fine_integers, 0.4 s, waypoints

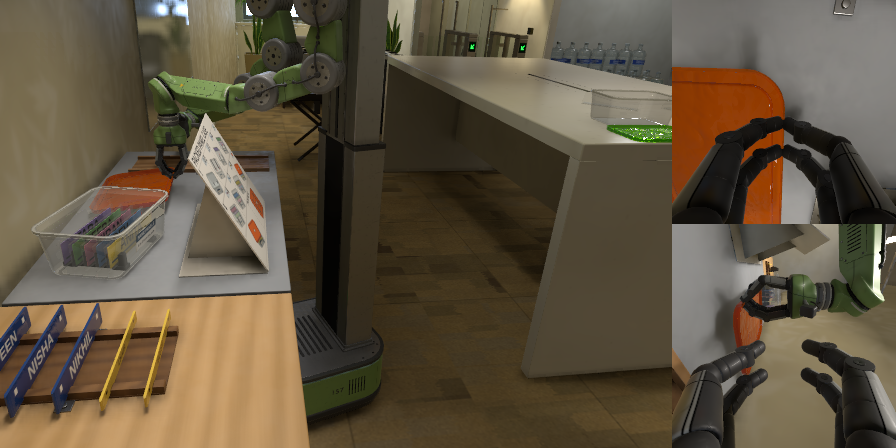R 417 -271 985, 50 87 0, 0 0 100, 40, tips 18 -28 147, 18 28 147, -18 27 147, -18 -28 147. L 435 -95 906, 0 0 -100, -97 24 0, 0, tips 18 4 145, 18 -8 145, -18 -8 146, -18 4 146. Base. Camera 627 1438 1410, -40 -82 -41, -90 43 3
41712,-27136,98549,5201,19294,19238,3973,1849,-2788,14696,1842,2785,14680,-1842,2749,14656,-1842,-2781,14669,43512,-9542,90611,19398,-24666,3,0,1829,437,14466,1842,-771,14545,-1842,-794,14567,-1842,424,14559,0,0,0

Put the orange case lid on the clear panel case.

41573,-27107,98555,5132,19247,19237,3991,1849,-2808,14701,1842,2814,14686,-1842,2777,14662,-1842,-2809,14675,40223,-11744,96013,17617,-26521,718,0,1789,-2448,12380,1842,3592,11005,-1842,3579,11016,-1842,-3874,10861,6,13,0
